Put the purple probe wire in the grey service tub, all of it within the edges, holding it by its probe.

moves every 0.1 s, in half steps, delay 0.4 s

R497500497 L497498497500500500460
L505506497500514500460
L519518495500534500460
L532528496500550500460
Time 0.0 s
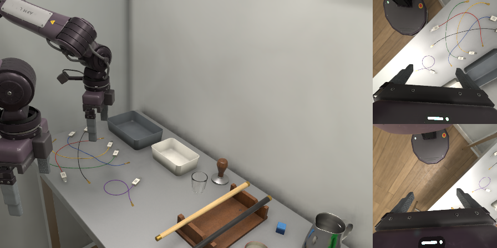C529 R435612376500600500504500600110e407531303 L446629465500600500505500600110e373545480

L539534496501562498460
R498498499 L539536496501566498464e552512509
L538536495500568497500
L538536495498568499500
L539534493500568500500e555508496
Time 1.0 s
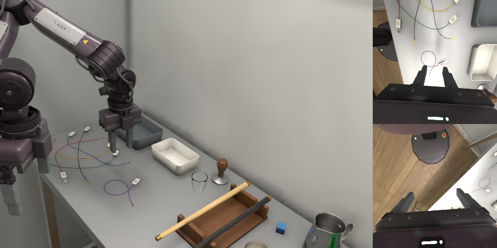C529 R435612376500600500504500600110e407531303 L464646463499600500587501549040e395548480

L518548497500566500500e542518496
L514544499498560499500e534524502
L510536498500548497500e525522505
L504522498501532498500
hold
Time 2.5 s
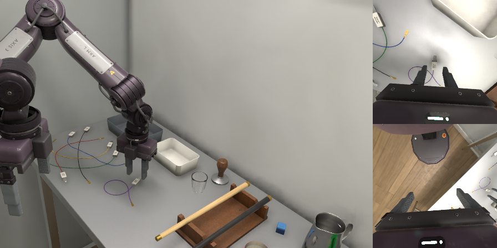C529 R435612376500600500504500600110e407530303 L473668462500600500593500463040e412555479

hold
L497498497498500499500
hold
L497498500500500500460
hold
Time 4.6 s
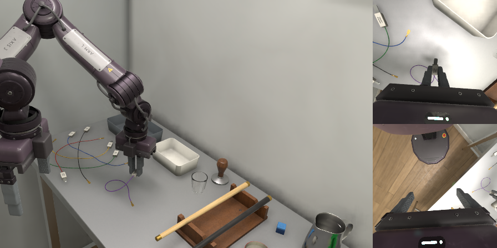C529 R435612376500600500504500600110e407530303 L473659462502600500593499464014e407552480

L487390500506474484500
L487390500504474483500
L486390499501474483500
L486390501501472483500
L486392501501472483500
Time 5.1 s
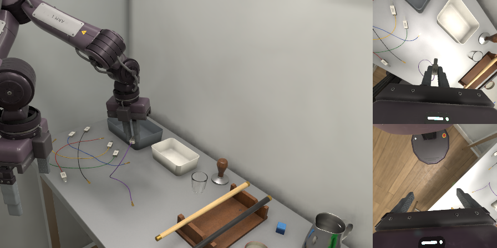C529 R435612376500600500504500600110e407530303 L470628463515599506597486482014e388545480

L485400506500474484500
L483410517499474486500
L481422529500472487500
L480434540500472490500e472486477
L477446553502474491500
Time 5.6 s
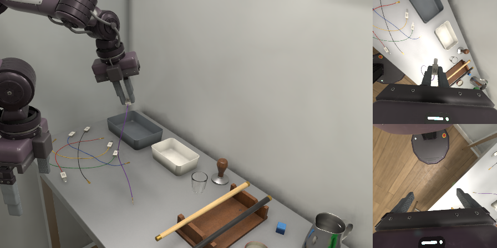C529 R435612376500600500504500600110e407530303 L467599464529595512595470507014e374541476

L475458562502474494500e476492482
L471472572501472496500e476488475
L470482584503472497500e483490480
L468490593501472498500e491498495
L467496597500472500500
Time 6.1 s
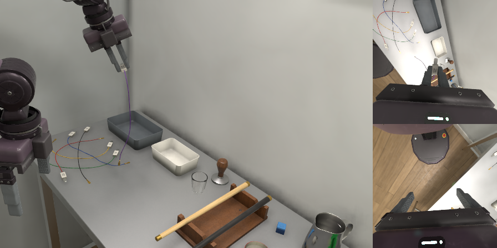C529 R435612376500600500504500600110e407530303 L461582477534592520587461531014e366538471

L467498600502474501500
L468498601503478500500
L470498599504482501500
L471498598503484503500
L475500593503488503500
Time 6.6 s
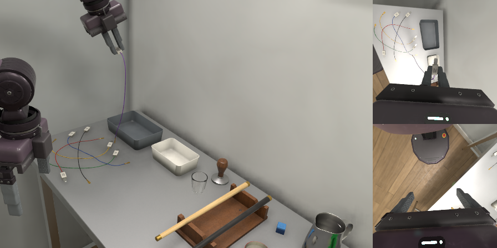C529 R435612376500600500504500600110e407530303 L453580503528592528575461553014e363537469

L478500586503492503500
L480498577505494504500
L484498567505498504500
L488498552503500503500
L490498541
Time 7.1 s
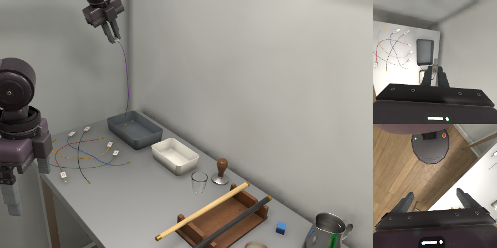C529 R435612376500600500504500600110e407530303 L446580530523592533568461561014e368538471

L490498528502500501500
L493496518
L495496509
hold
hold
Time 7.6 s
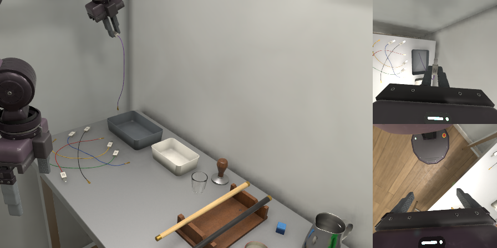C529 R435612376500600500504500600110e407530302 L443580544520592535569462561014e375538473

hold
hold
hold
L497496495
L495496493
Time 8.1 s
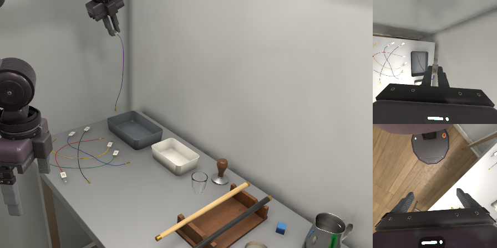C529 R435612376500600500504500600110e407530302 L443580546520591535569461561014e376538473

hold
hold
hold
hold
hold
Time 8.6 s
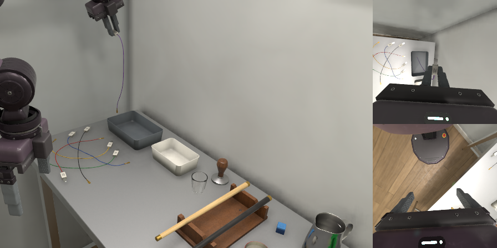C529 R435612376500600500504500600110e407530302 L443580545520591535569461561014e376538473

hold
L497498497
hold
hold
hold
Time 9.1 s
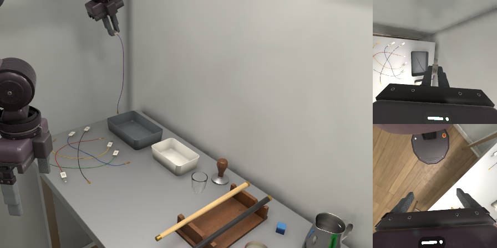C529 R435612376500600500504500600110e407530302 L443580545520591535569461561014e376538473

hold
hold
hold
L497516497499498502500
L498540499496498502500
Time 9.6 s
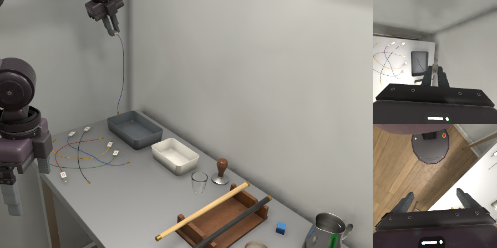C529 R435612376500600500504500600110e407530302 L443580545520591535569461561014e376538473

L497566500492500504500
L498586499489502507500e502524525
L501598498489500507500e509518520
L504602498486500507500e514522524
L509602495486500507500e520532532
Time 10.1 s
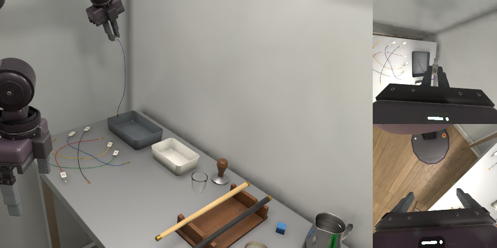C529 R435612376500600500504500600110e407530302 L443588546518593532569465563014e375541476

L514602493486500507500e526538534
L514602493486500507500e533542532
L515602494488500505500
L516600493489500507500
L516598493489500507500
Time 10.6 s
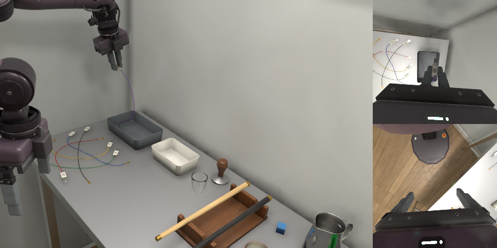C529 R435612376500600500504500600110e407530302 L445617545511597520571478567014e379548484

L515602491486500507500
L514600493486500507500
L512592495488500505500
L511580493492500504500
L505566494496500502500
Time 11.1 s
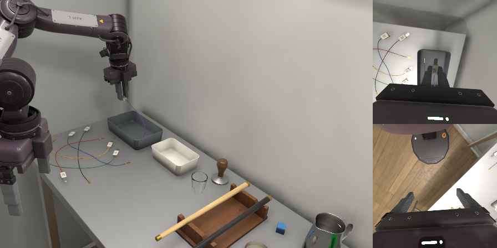C529 R435612376500600500504500600110e407531302 L450646544504600508573492568014e390561491

L500552497
L498538499
L497528497
L497514497
hold
